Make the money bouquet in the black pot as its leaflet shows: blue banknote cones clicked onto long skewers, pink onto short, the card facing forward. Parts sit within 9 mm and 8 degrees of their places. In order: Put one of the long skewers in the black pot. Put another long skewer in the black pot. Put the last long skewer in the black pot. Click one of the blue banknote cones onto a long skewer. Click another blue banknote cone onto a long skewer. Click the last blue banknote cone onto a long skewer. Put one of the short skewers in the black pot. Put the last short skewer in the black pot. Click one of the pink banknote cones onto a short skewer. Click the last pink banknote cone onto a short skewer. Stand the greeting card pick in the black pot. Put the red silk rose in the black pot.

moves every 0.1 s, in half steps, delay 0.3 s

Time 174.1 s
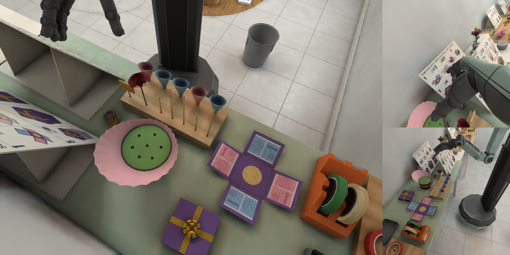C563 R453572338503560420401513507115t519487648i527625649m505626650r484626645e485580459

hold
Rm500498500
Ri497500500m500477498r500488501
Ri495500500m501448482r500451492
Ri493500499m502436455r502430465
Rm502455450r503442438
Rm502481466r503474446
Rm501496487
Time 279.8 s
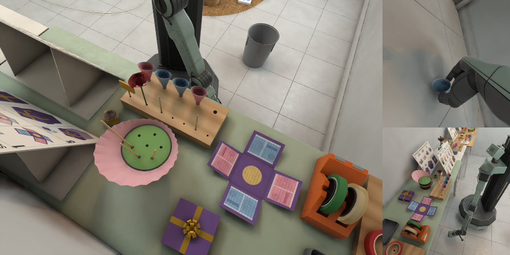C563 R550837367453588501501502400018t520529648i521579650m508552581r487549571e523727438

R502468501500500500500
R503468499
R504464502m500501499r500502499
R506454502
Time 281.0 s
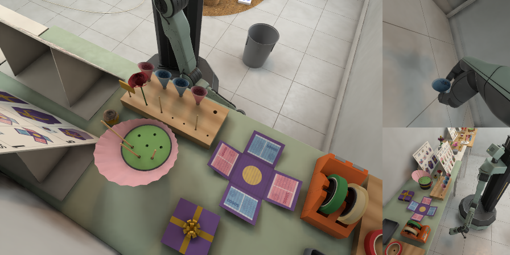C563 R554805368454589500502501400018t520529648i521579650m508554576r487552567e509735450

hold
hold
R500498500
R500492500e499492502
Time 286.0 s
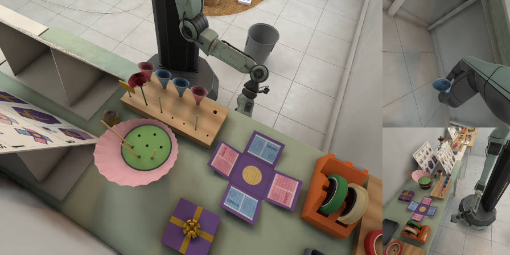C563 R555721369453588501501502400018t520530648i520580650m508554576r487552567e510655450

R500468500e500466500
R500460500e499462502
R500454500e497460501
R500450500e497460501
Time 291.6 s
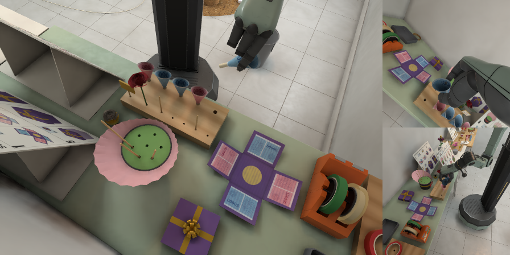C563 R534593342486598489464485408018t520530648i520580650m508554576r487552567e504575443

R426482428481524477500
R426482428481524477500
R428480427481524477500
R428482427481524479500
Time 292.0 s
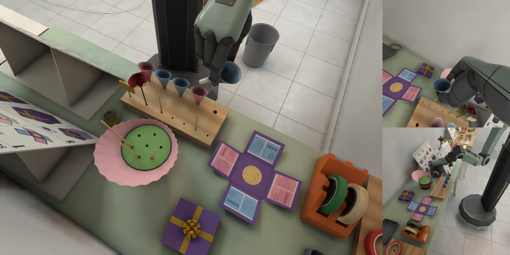C563 R518588325501598478445482419018t520530648i520580650m508554576r487552567e500574437

R429484425481524477500
R431484426481524477500
R432482424483524478500
R438486429484522481500
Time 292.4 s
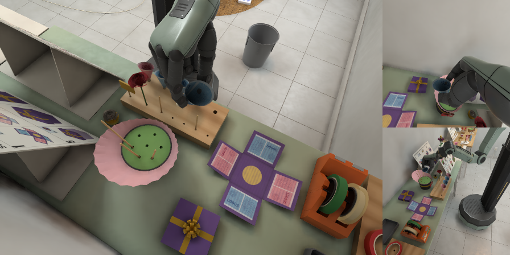C563 R503583308512593464428484433018t520530648i520580650m508554576r487552567e496572430

R445488438485520483500
R459490453487516484500
R473492465491510490500t499508498
R486496481495506496500
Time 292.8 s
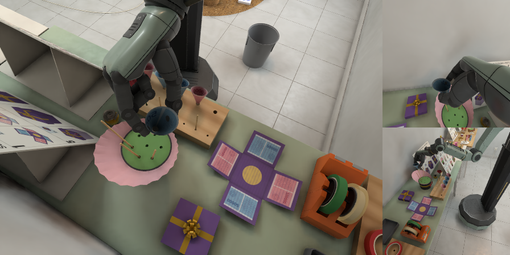C563 R489580292520585451415490448018t520530648i520580650m508554576r487552567e491567420

hold
hold
hold
hold
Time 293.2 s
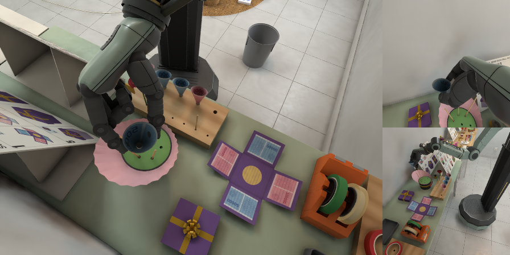C563 R483578285522581445411494454018t519530648i520580650m508554576r487552567e489564415

R515510500503500497500
R528520501507502494500
R530522500506502496500
R526520500
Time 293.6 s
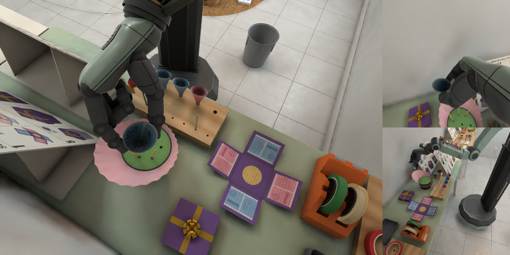C563 R484578285522581445411494454018t518530648i520580650m508554576r487552567e489564415

R514516502
R505514504
R498514504t501508499
R497516503
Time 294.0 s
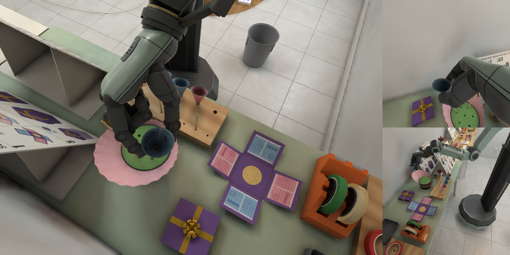C563 R490583285524582448411497455018t518530648i520580650m508554576r487552567e492564414

R497518503
R498516504
R498510504
hold
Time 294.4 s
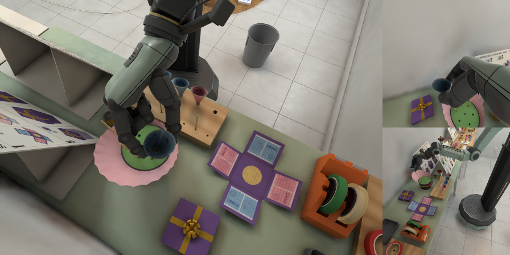C563 R490587286524582448411497455018t518530648i520580650m508554576r487552567e492565415

hold
R500498500502500501500
hold
hold
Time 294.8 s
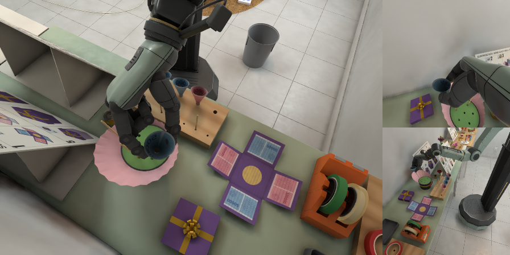C563 R490588286524582448411497455018t518530648i520580650m508554576r487552567e491565416

Rt502506499i501494499
Rt500502500i500498500
Rt499500500i500501500
Rt499499500
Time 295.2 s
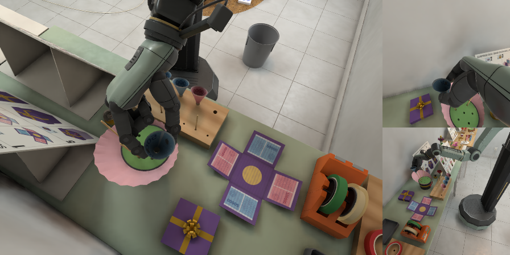C563 R490588287524582448411497455018t519529648i520580650m508554576r487552567e491565416

Ri500501500
Rt500499500
Rt500497500i499503500
Rt501493500i500507500m500499504r500498504
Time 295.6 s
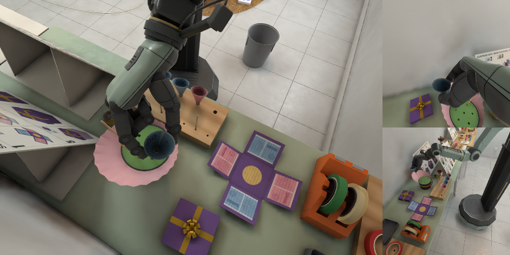C563 R490588286524582448411497455021t518528649i520582650m508554576r487552567e491565416

Ri500508500m500498508r500498506
Rt501497500m500498509r500499506
Rm500500508r500499507
Rm500500506r500499506
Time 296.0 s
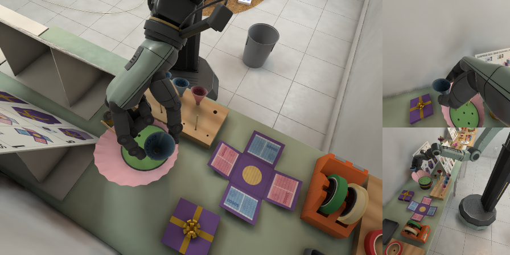C563 R490588286524582448411497455028t519523649i520587650m508553578r487551569e491565416

R499500502r500498505
R495494513499500502500
R490486524498498504500
R489480526500498504500
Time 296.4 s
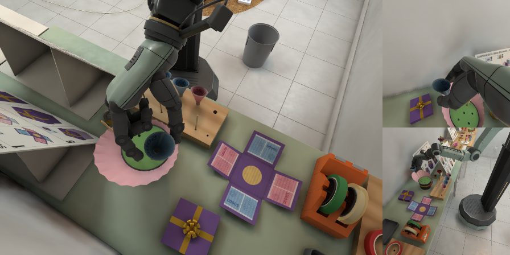C563 R490588287524582448411497455030t519522649i520591650m508552588r487549578e491565416

R492478525500500504500t500502500i499497499m500500501
R495476517t500505500i500493499
R498478510t500505500i500494500
R499476502t500505500i500496500
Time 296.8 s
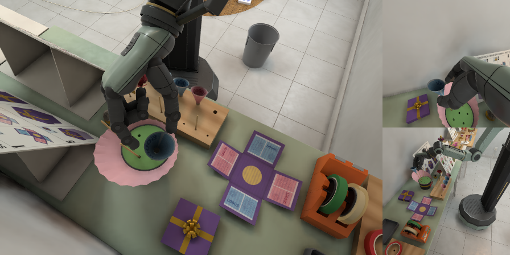C563 R487585291522583448411495454030t519522649i520590650m508552589r487548579e491567419

R501474498t500504500i500496500
R503476493501500498500t500504500i501495500
R507482488502500496500t500504500
R509488482502500496500t500504500i501495500
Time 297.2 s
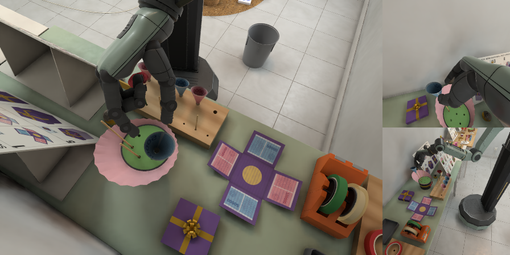C563 R487580293521583448411494454021t519528649i520584650m508552590r487548579e491568420

R510492480502502496500t500504500i500495500
R508494480502502496500t500505500i500495500
R508494480502500496500t500505500i500495500
R508498480504500495500t500504500i501495500
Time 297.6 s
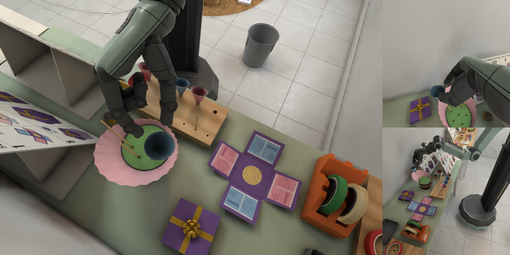C563 R489576290523583449411497455014t520532649i521578650m508552590r487548579e491565416

R508502482502502494500t500505500i501495500
R506508485502502494500t500505500i501495500
R505508489502502494500t500505500i500496500
R501510492502502496500t500505500
